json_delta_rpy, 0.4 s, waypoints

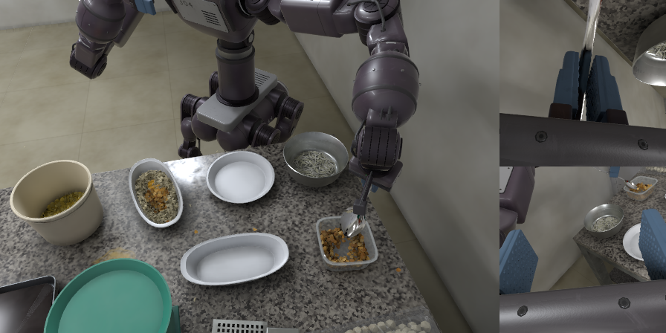R 456 98 1209, -1 100 -7, 99 0 -16, 94. L 525 733 949, -36 3 -93, -8 -100 0, 11. Camera 1116 799 1594, -55 -38 -74, -55 84 -2

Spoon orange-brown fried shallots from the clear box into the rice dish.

{"right": {"position": {"x": -0.7, "y": -0.2, "z": 0.4}}, "left": {"position": {"x": 17.4, "y": -1.6, "z": -35.1}, "rotation": {"roll": -0.2, "pitch": -0.6, "yaw": 0.1}, "grip": 0.00}}
